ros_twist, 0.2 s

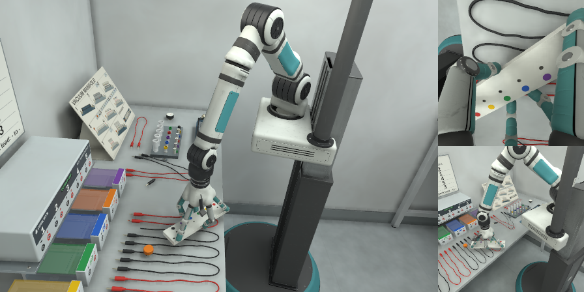R 296 407 56, 0 1 -100, 82 -57 -1, 59, tips 0 -38 147, 105 -34 136, 21 31 146, -21 31 146, -104 -34 137. Base. Camera 143 1178 843, 12 -84 -53, -98 -19 9

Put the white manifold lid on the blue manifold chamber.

twist: {linear: {x: 0.052, y: -0.269, z: 0.020}, angular: {x: -0.01, y: -0.01, z: -1.09}}
gripper: {position: 0.044}
thumb: {thumb_x: 0.000, thumb_y: 0.000, thumb_z: 0.000}
index: {index_x: 0.000, index_y: 0.000, index_z: 0.000}
middle: {middle_x: 0.000, middle_y: 0.000, middle_z: 0.000}
ring: {ring_x: 0.000, ring_y: 0.000, ring_z: 0.000}
little: {little_x: 0.000, little_y: 0.000, little_z: 0.000}
cmd_vel: {linear: {x: 0.000, y: 0.000}, angular: {z: 0.00}}
